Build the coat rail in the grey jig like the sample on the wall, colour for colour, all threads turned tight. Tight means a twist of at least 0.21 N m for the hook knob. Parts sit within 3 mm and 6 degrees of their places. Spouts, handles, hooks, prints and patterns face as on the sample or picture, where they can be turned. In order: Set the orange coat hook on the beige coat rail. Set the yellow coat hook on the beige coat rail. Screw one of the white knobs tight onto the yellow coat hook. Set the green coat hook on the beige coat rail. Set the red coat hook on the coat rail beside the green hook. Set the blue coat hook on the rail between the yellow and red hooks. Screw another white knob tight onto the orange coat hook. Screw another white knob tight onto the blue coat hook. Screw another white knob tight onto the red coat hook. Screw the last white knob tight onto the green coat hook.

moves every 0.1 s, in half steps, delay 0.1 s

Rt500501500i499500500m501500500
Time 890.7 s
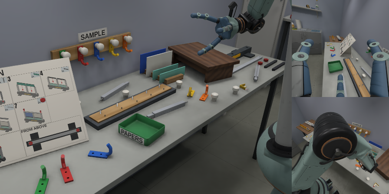C528 R557576525415507448453536581142t500418647i571541647m429541647e615501507

R502506504501500499500t500512500i490494500m510494500
R506512511504500496500
R512522522518502484500t500510499i491495499m509495499
R516532530532506467500t500507499i491495499m509495499
R516536533549508450500t500506500i490495500m510495500
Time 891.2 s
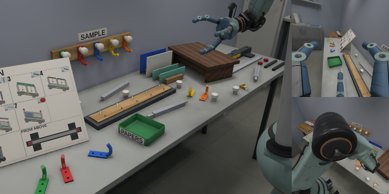C528 R559580528416520450457532584121t500431647i559534647m441534647e615501507

R516538533562508438500t500505500i490494500m510494500
R516536530569508433500t500506500i489494500m511494500
R514536529573508431500t500507500i490494500m510494500
R516538530575504430500t500508500i490494500m510494500
R519540533573498431500t500509500i490494500m510494500
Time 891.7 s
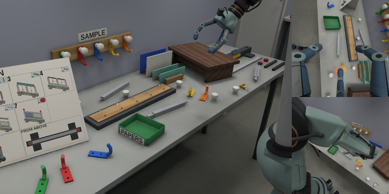C528 R564592538444582487473496596090t500442646i543525647m457525647e615487483

R520548543571490440500t500509500i490494500m510494500
R524558554560478452500t500509500i490494500m510494500
R523566561537468466500t500511500i490494500m510494500
R526570561505462480500t500512500i489494500m511494500
R533574565484462485500t500512500i496497500m504497500
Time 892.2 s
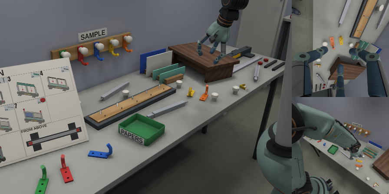C528 R570605551480594528451466581060t500455647i530517647m470517647e611486478

R535578572472466480500t500512500i495497500m505497500
R533578573472472474500t500509500i499499500m501499500
R531574566478482474500t500503499i492495498m508495498
R525562555485490481500t500504500i499499500m501499500
R519542539494496489500t500505499i494497498m506497498
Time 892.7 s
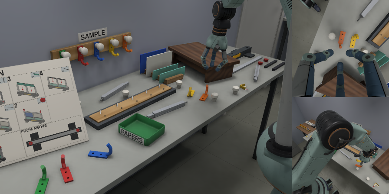C528 R580628571496600501426496567035t500471646i521512646m479512646e604504507

R511524521500498494500t500512496i488493494m512493494
R505510507501500496500t500501501i502502501m498502501
Rt500497502
R500500500
hold
